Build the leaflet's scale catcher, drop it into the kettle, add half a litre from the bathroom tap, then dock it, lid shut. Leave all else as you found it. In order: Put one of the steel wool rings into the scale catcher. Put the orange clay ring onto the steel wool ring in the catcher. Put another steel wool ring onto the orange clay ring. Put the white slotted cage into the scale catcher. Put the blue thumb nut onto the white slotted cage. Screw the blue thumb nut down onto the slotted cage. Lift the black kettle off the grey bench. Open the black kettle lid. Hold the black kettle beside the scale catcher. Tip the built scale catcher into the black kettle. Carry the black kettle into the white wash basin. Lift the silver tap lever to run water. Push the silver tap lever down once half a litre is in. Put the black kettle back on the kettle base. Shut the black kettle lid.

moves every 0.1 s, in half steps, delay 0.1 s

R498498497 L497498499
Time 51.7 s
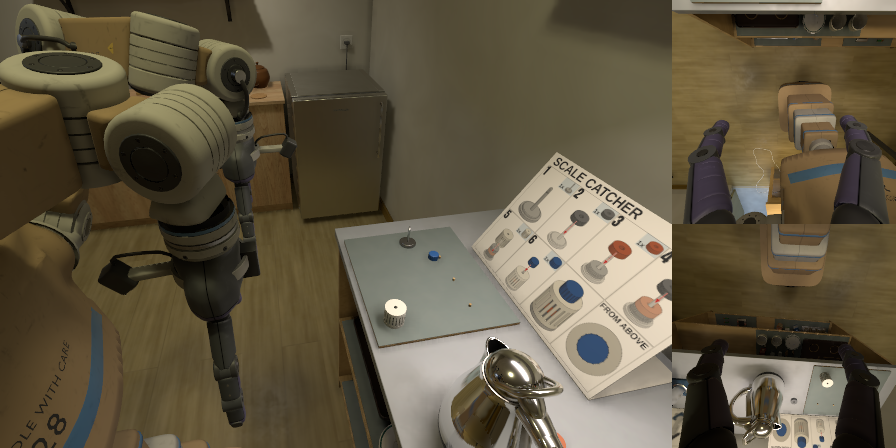C536 R474586309500600500477500597126t500426646i500574647e435528266 L465588370500600500523500403126t500575646i500426647e409525383

R498494497 L496494498
R496484498e499488503 L496484498e499486494
R496470498e501472502 L498468497e496468493
R496456498e501460502 L498454497e496454493
R498446497e494456509 L498446497e495452489
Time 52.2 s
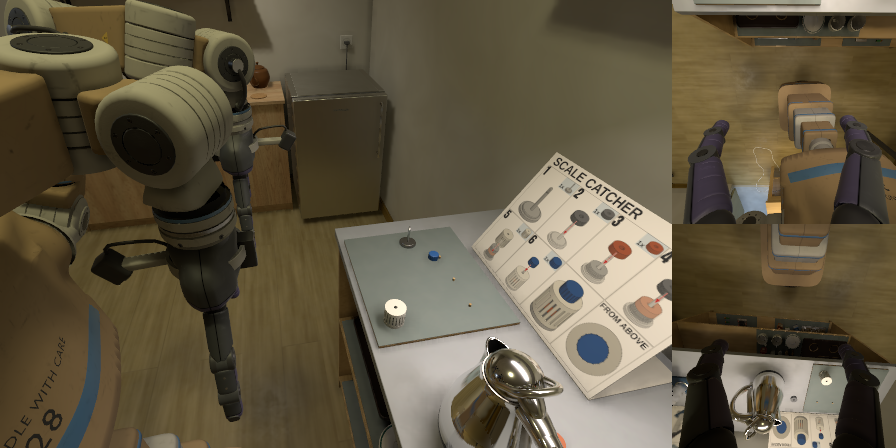C536 R474580309500600500477500597126t500426646i500574647e434523266 L465583370500600500523500403126t500575646i500426647e408520381

R499440498e488458512 L497440499e494452483
R497446499e494458509 L497446499e494454487
R497454499e500458504 L499452498e499456494
R499454498e502458503 L499454498e500456496
R501452497e499456503 L499452498e500454496
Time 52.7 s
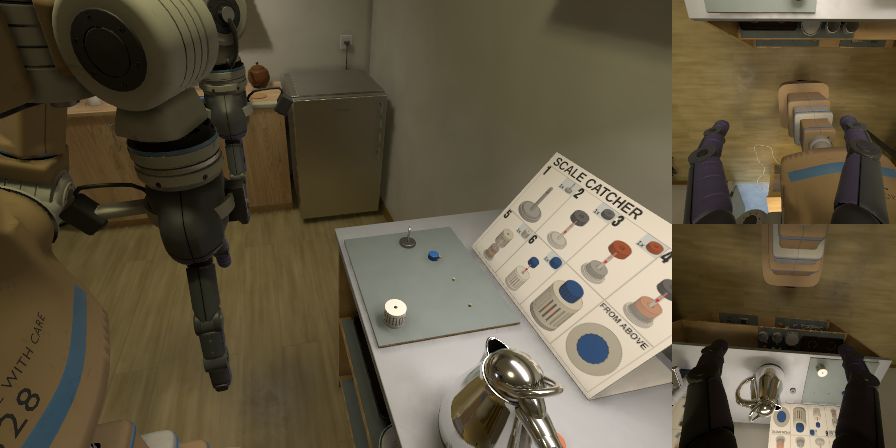C536 R474567309500600500477500597126t500426646i500574647e432512267 L465570370500600500523500403126t500575646i500426647e406507379

R498454497e501458502 L496454498e499456498
R496454498e501458502 L496454498e499456498
R496454498e502458503 L499454498e501456497
R498454497e504458502 L499454498e501456497
R499456498e504458502 L498454497e499456498
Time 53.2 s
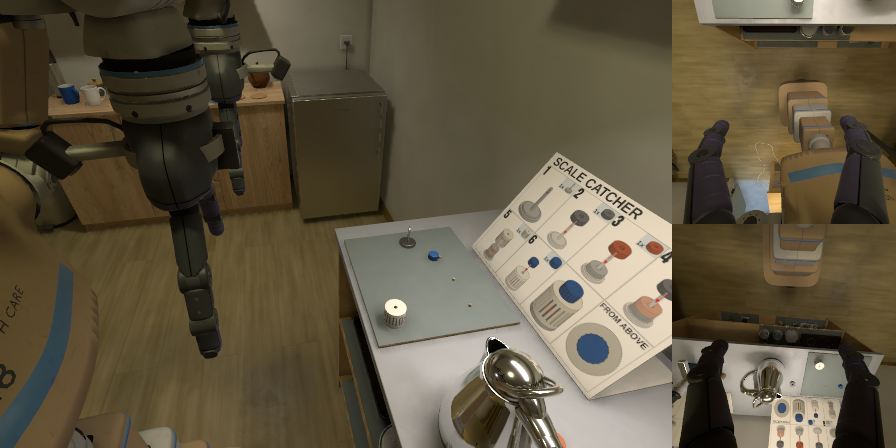C536 R474556309500600500477500597126t500426646i500574647e432500268 L465558370500600500523500403126t500575646i500426647e405495378

R499460498e506458499 L498458497e498456501
R496470498e513462494 L499468498e500460507
R498482497e511478495 Le501476506
L497494499
hold
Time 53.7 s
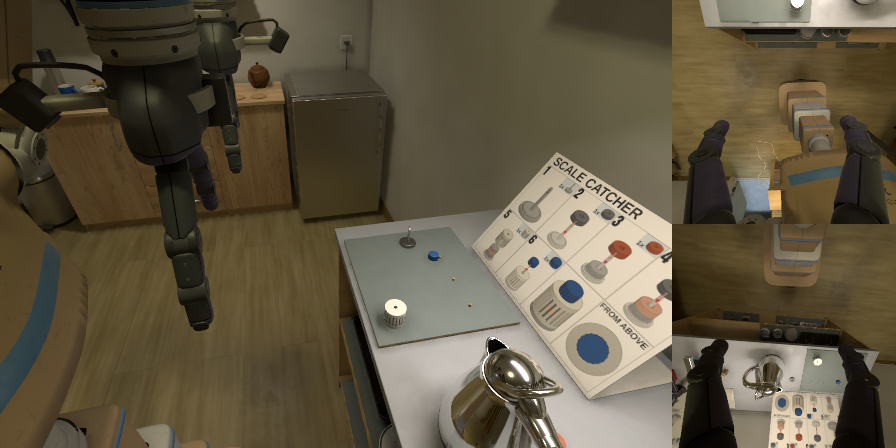C536 R474550309500600500477500597126t500426646i500574647e433493267 L465553370500600500523500403126t500575646i500426647e404487379

hold
hold
R496498498
B502502501
B507507505
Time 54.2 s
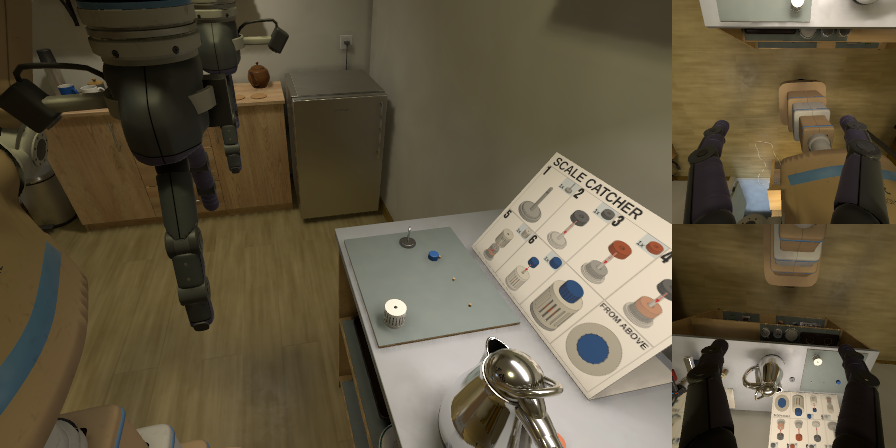C536 R474550309500600500477500597126t500426646i500574647e433493267 L465552370500600500523500403126t500575646i500426647e404487380

B513512509
B519518513
B525524516
B530529520
B535533523
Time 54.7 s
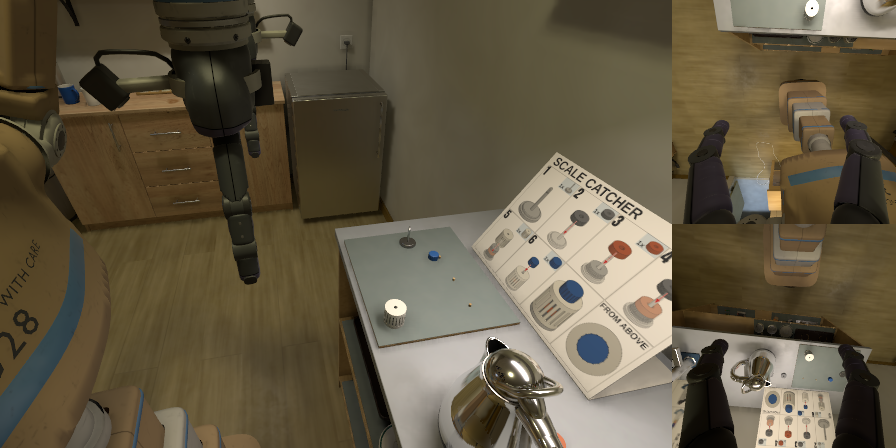C536 R482550326500600500472500596126t500426646i500574647e443493282 L470552386500600500528500404126t500575646i500426647e408488392

B538537526
B541541528
B545544531
B545544531
B548547532
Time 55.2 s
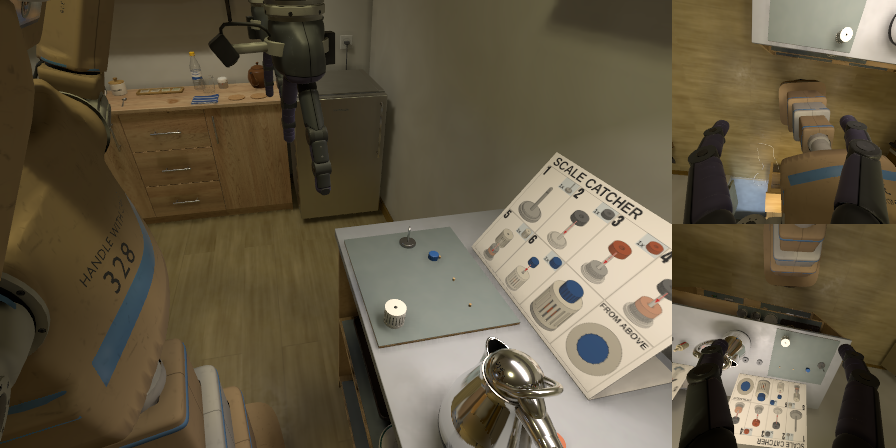C536 R494550361500600500462500593126t500426646i500574647e460493313 L476552420500600500538500407126t500575646i500426647e414487420

B546545531
B545544531
B545544531
B542541529
B538537526
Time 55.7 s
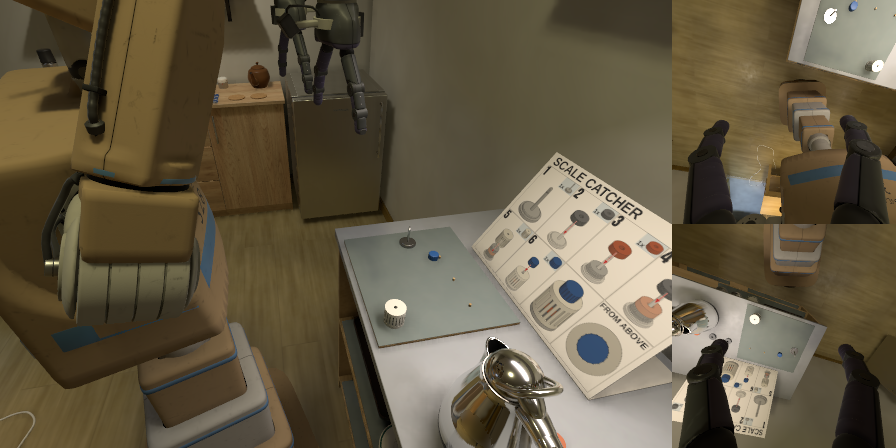C536 R503550400500600500453500588126t500426646i500574647e475493348 L480552457500600500547500412126t500575646i500426647e418487450

B535534523
B530529520
B526525517
B520519514
B514513509
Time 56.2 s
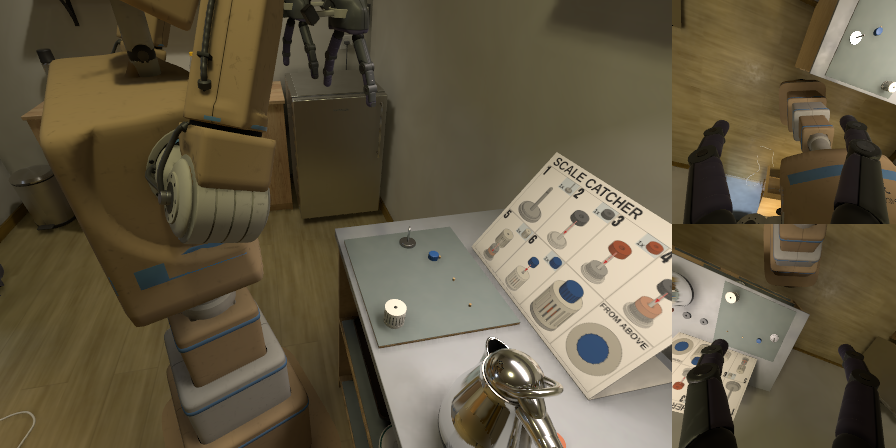C536 R507550425500600500447500585126t500426646i500574647e483493371 L480552480500600500553500415126t500575646i500426647e418487469

B508507505
hold
hold
hold
hold
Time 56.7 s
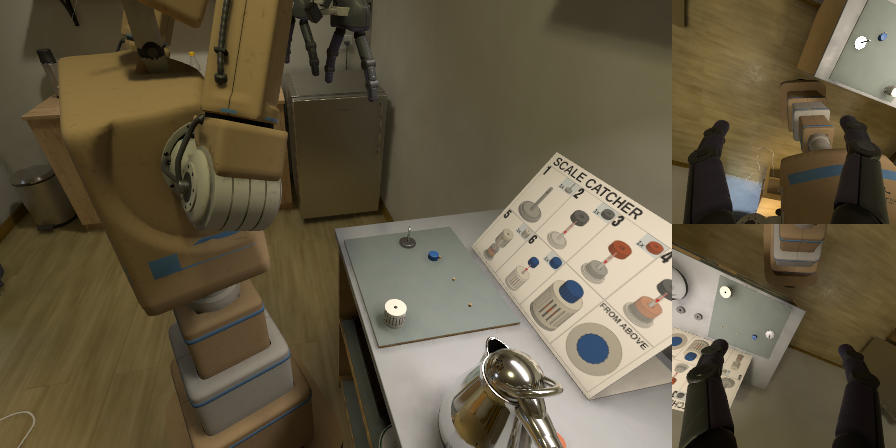C536 R508550428500600500446500584126t500426646i500574647e484493374 L479552482500600500554500416126t500575646i500426647e418487471

hold
hold
hold
hold
R523524472500474500500t500512500i500488500
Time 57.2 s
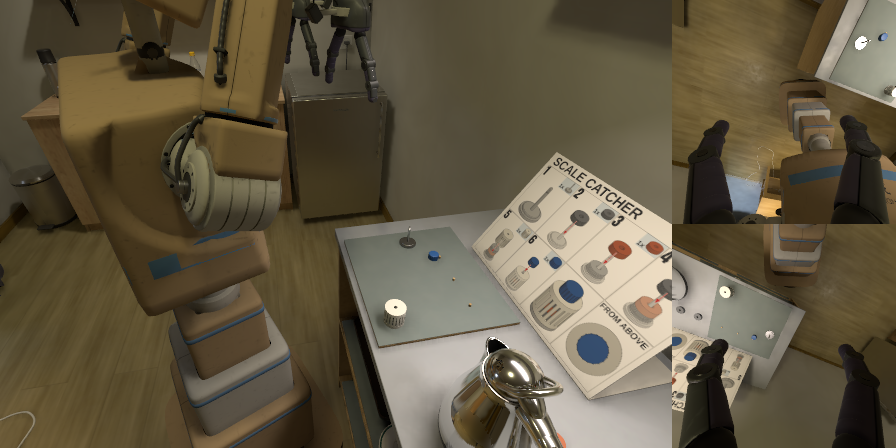C536 R508550428500600500446500584126t500426646i500574647e483493375 L480552483500600500554500416126t500575646i500426647e418487471

R550552447500450500500
R564566431501436502500t500511499i500489499e596494419
R562562432500436500500t500507499i500490499e573502428
R557562433502434499500t500506500i500489500e570514439
R557562435502436499500t500505500i500488500e573524447
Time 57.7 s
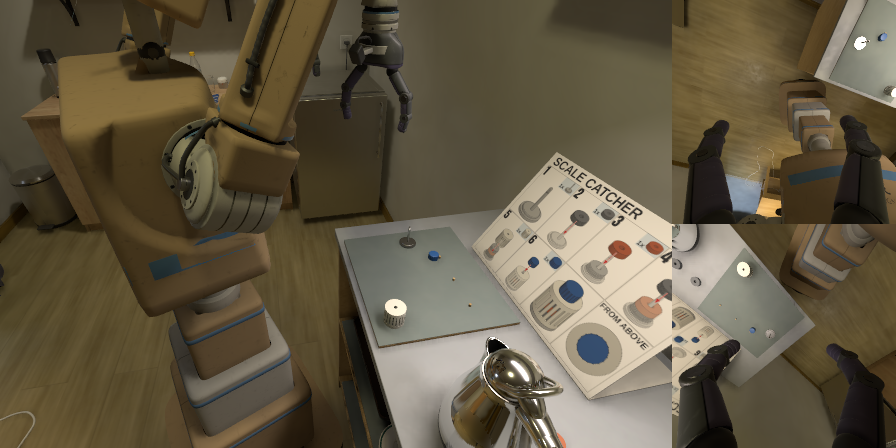C536 R522565414500600500411500546097t500442646i500555646e504493357 L480552483500600500554500416126t500575646i500426647e418487471

R558564434500436500500t500506500i500488500e572532452
R561564435499436498500t500507500i500488500e560532457
R561564435499436498500t500508500i500488500e556536457
R559564436499436498500t500508500i500495500e551536457
R558564434499436498500t500508500i500495500e551542457
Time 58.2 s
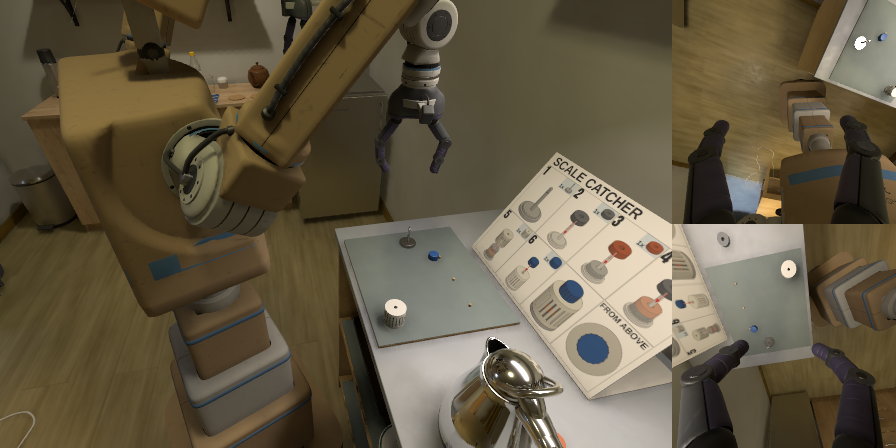C536 R538583397499600500400499491069t500453646i500539647e520501344 L480552483500600500554500416126t500575646i500426647e418487471

R558562437499436498500t500508500e548548459
R559562436499434498500t500508500e543550460
R559562439501436497500t500502500i500493499e538548463
R559562439502436499500t500509499i500482497e536550462
R558562437500436500500t500504500i500496500e535556465
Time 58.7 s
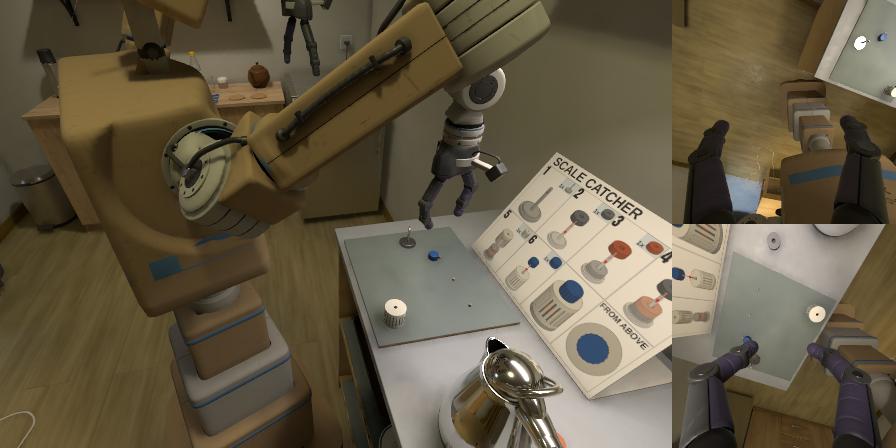C536 R554600381499600500421500439051t500462646i500530646e531514333 L480552482500600500554500416126t500575646i500426647e418487471

R559562436499434498500t500501500i500506501e529554471
R559564436501434497500e526554473
R559562439501436497500e524556474
R560562438501434497500e523562477
R560562438501434497500e520560483
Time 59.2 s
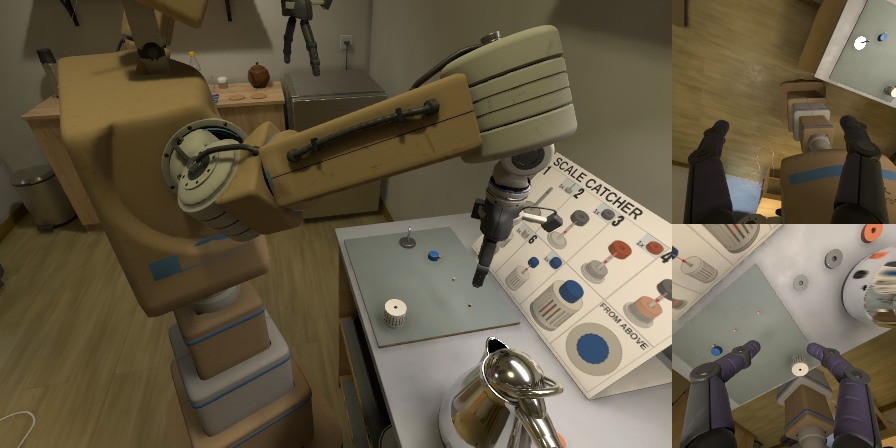C536 R570617364499600500467500406055t500464646i500535647e537528325 L480552482500600500554500416126t500575646i500426647e418487471

R555564441501440497500e519562489
R546570453501460497500e517564494
R533578466501482497500e516568500
R519586481e514568508
R506582494e511562510
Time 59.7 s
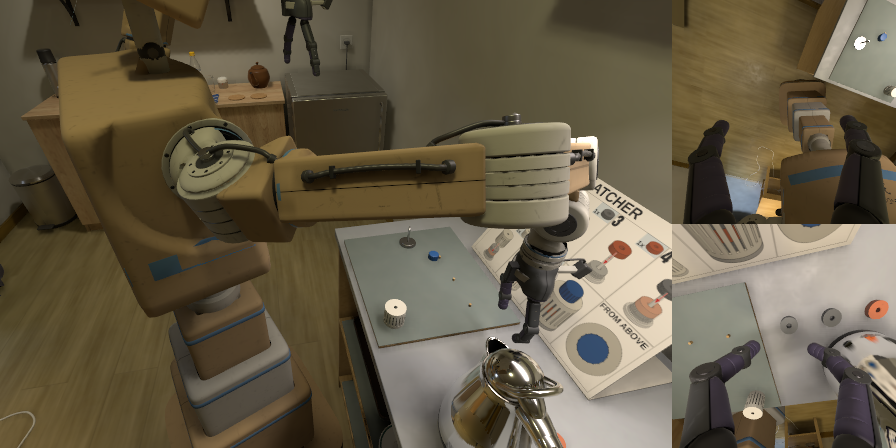C536 R581637353499600500496500400056t500464646i500536647e541544323 L480552482500600500554500416126t500575646i500426647e418487471

R499552503e506540510
R498516504501500497500
hold
hold
hold
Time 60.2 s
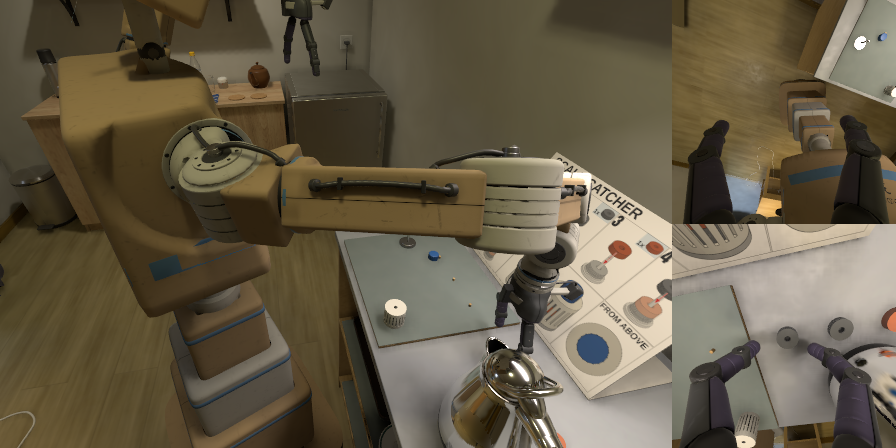C536 R581644353500600500496500400056t500464646i500536647e542549323 L480552482500600500554500416126t500575646i500426647e418487471

hold
R497494502
R495492503
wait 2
R496496500
hold
R495502499t500505500i500495500
